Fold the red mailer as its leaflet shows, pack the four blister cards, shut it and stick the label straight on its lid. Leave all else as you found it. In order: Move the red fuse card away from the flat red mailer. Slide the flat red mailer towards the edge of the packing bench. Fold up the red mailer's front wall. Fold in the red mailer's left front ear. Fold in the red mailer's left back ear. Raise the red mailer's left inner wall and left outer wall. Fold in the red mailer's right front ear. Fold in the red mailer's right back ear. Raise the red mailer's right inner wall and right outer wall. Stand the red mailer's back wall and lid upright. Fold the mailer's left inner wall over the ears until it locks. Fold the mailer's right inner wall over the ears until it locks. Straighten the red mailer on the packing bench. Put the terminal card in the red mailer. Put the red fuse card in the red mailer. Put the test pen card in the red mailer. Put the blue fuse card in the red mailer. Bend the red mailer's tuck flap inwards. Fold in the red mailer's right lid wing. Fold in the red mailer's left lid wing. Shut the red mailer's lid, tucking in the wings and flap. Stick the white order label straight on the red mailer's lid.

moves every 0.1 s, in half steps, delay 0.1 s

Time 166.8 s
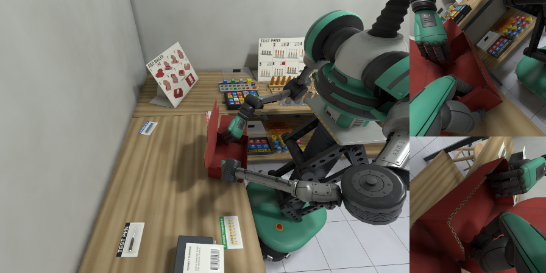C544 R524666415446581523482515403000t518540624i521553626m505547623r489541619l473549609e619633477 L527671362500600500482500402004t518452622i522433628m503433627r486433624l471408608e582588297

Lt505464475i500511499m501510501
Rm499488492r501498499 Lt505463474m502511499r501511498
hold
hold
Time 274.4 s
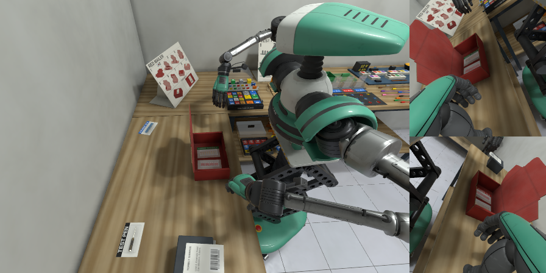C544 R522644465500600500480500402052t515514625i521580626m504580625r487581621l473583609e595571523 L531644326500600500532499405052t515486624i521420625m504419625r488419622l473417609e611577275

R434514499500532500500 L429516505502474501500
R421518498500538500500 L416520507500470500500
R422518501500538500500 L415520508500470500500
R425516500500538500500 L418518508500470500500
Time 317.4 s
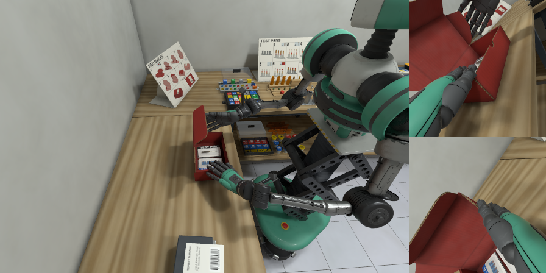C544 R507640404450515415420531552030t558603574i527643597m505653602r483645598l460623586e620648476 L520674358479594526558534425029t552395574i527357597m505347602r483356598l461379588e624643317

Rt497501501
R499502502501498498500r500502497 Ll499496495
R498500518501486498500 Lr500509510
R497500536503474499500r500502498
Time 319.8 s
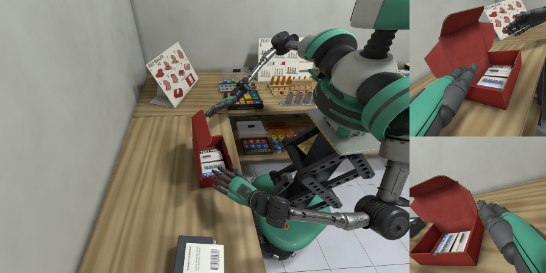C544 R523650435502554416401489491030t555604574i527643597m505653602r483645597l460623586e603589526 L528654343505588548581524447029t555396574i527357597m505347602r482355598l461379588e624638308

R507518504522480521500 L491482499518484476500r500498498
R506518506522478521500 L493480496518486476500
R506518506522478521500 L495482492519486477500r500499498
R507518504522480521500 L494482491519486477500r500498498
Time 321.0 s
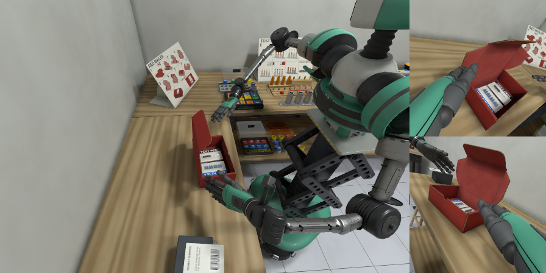C544 R530663446498588453431465436030t555604574i527643597m505653602r483645598l460623586e602585527 L525641340522550584597489481029t555396574i527357597m505347602r483355598l461380589e618637308

R517520522522480521500 L496484495518486476500r500498498
R515520521522480521500 L497482493518486476500
R503522514521480520500 L494482494519486477500r500499498
R484524499518482516500 L492486497519486477500r500498498
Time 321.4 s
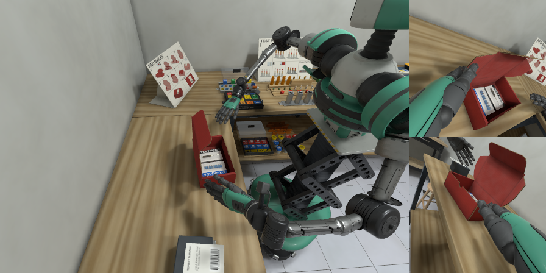C544 R532668450489594468448467421030t555604574i527643597m505653602r483645598l460623586e604585527 L524637339520534592596474488029t555396574i527357597m505347602r483355598l461379588e618637308

R460522473513488510500 L477488502516488477500
R439518446 L456492510514490481500
R438512438 L446498516510492487500
R452504444 L447504517
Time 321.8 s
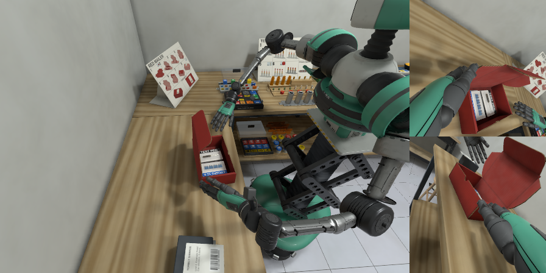C544 R521672441487595472454469417030t555604574i527643597m505653602r483645598l460623586e590587520 L516635341517521596592461492029t555396574i527357597m505347602r483355597l461379588e611636310

R467498451 L452506517
R472498454 L453506518
R479508466 L459504524
R489522484m500500501 L466502535
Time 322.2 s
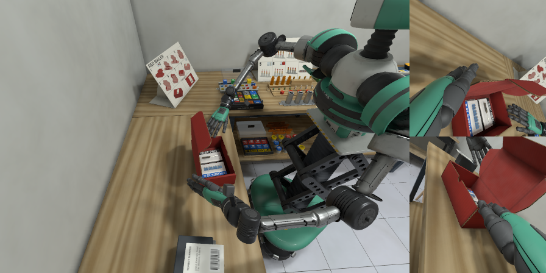C544 R515672432486595472454469417030t555604574i527643597m505654600r483645598l460623586e581588514 L505636345517520597592461492029t555396574i527357597m505347602r483355597l461379588e602633313

R498528496m499500501 L474500538
R501526503 L481498535
R502524504 L486498527
R502524504t499500500 L488502519
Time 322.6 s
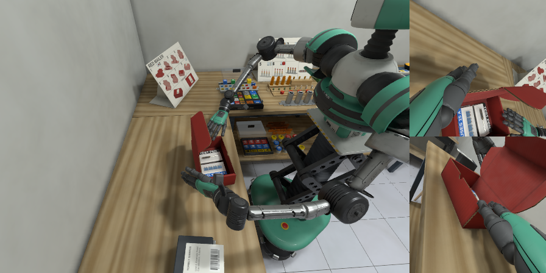C544 R514675431485594470454467417035t555604574i527647593m505660594r482645597l460623586e581593513 L501635352516520597592462492029t555396574i527357597m505347602r483355597l461379588e598632317

R501524503i500496505m498494508 L491502511
Rm498493509
Rt500500501m497492510
Rt498501501i500494507m497490513
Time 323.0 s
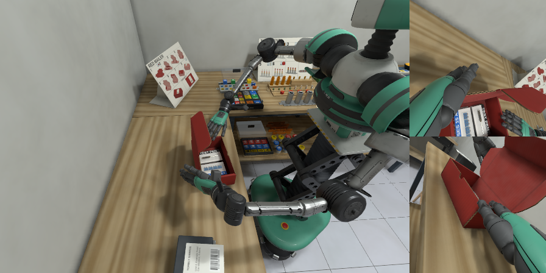C544 R514676431484594469455465418035t556604574i527647592m505660593r482645597l460623586e582594513 L500636354516520597592462493029t555396574i527357597m505347602r483355597l461379588e597632318

Rt499500501i500494508m497487515
Rt499500501i500493508m497486516
Ri500493508 L496502500
Ri500492509m497485517 L493502500
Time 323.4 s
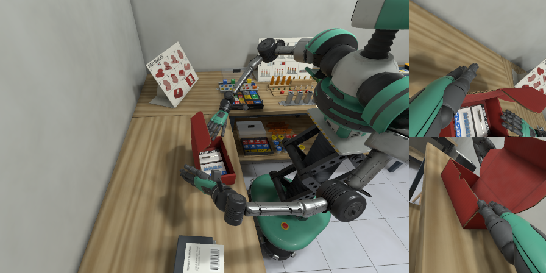C544 R514676431484594469455465418033t556604575i526645594m505658596r482645598l460623586e582595513 L500636354516520597592462493029t555396574i527357597m505347602r483355597l461379588e597632317

Rt500500501m497484517
Rt501500500i501493508m497484517
Ri501492508
Ri501492508m497484517
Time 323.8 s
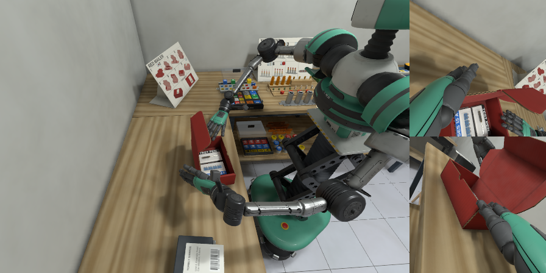C544 R514675431483594469455465418032t557603575i527644596m505657597r482644598l460623586e582595514 L500636354516520597592462493029t555396574i527357597m505347602r483355597l461379588e597632318

R504524505509500494500m497483517r501502498
Rt499501500i500492509m496483517 Le503494488
Rm496482518 Le506484468
Rt499500500m496481518r502502497 Le507476455
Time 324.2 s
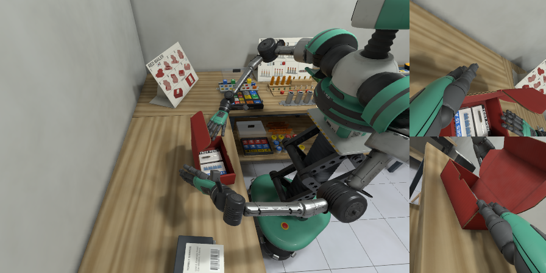C544 R514675431483593469455465418031t557604574i527643597m505656598r481644599l460623586e582595514 L500636354516520597592462493029t555396574i527357597m505347602r483355597l461379588e598631314

Rt498501500i501493508m496481519 Le507472450
Rt499500500m496480519r502503497 L497502498e505468454
Ri501493507m496480519r503503497 L497500498e503466457
Ri501494506r502501499 Le501464461
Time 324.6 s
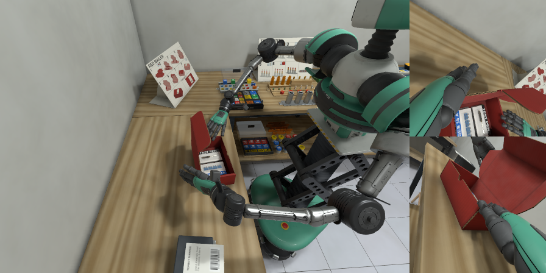C544 R514675431483593469455464418030t555604574i526643598m505655600r483647596l460623586e583595514 L500636354517520597592462492029t555396574i527357597m505347602r483355597l461379588e599624305

Rt501500500i501494506m496479519r501500500 Le501464465
Rr500500499 L506502490500496500500e515474465
L519504477500490500500
Ri501495505m496478519r500502497 L529504469498486499500
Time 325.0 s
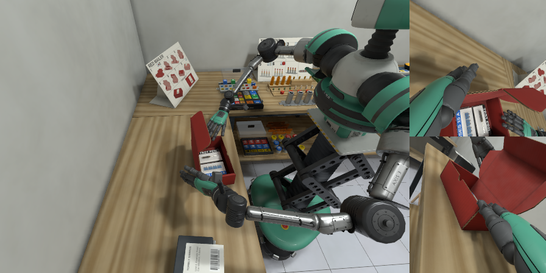C544 R514675430483593468455464418030t556604574i526642598m504655600r483644599l460623586e583595514 L502636351513520597592462495029t555396574i527357597m505347602r483355597l461379588e603619297

Rt501500500i501496505r500502497 L532502468500484500500
Rm497478519r500503496 L530502486499484502500
Ri502496504r500503495 L529504514500486504500
Ri502495506r500503495 L528506531500482507500
